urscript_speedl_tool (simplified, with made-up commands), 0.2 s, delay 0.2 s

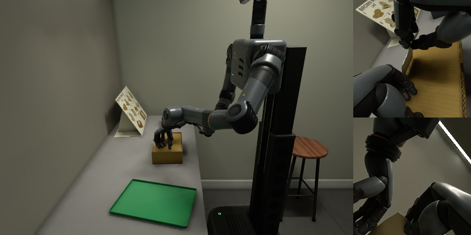R -51 467 1134, -81 56 16, -57 -82 -1, 0, tips 17 36 123, 24 49 124, 6 48 125, -13 48 120. L -66 548 1049, 10 99 -5, 67 -11 -74, 33, tips 17 -23 124, 26 -73 125, 6 -72 126, -15 -71 121. Base. Camera 1462, -1 35 94, 100 2 0

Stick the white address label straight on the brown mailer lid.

right: speedl(in_tool([0.004, -0.089, -0.007, -0.02, 0.01, -0.03]), a=5)
right: rq_move(255)
right: set_thumb([0.000, 0.000, 0.000])
right: set_index([0.000, 0.000, 0.000])
right: set_middle([0.000, 0.000, 0.000])
right: set_ring([0.000, 0.000, 0.000])
left: speedl(in_tool([0.010, -0.041, -0.042, 0.00, 0.00, 0.00]), a=5)
left: rq_move(169)
left: set_thumb([0.000, 0.000, 0.000])
left: set_index([0.000, 0.000, -0.005])
left: set_middle([0.000, 0.031, -0.012])
left: set_ring([0.000, 0.000, 0.000])
set_base([0.000, 0.000, 0.00])
